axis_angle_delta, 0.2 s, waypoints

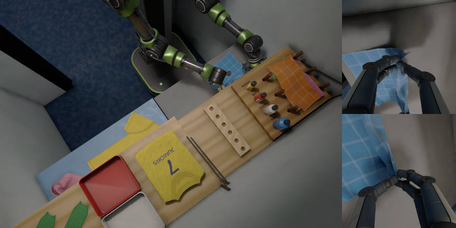R 538 67 45, 46 16 -88, 88 -22 42, 0, tips 0 -9 141, 12 4 143, -12 -5 144. L 537 266 45, 2 4 -100, 98 -20 1, 0, tips 0 3 142, 12 -7 146, -12 -9 144. Base. Camera 700 -405 1376, -16 10 -98, 57 82 0

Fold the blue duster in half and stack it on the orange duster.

right position: 3.2 0.0 -3.1; rotation: -0.60 0.75 0.26 2.6; thumb: 0.0 1.0 -0.4; index: 0.0 -0.5 -0.3; middle: 0.0 -1.0 -0.6
left position: 3.2 0.0 -3.1; rotation: 0.12 0.99 -0.01 0.8; thumb: 0.0 -1.3 -0.7; index: 0.0 1.5 -0.7; middle: 0.0 0.8 -0.4
base: 0.0 0.0 0.0
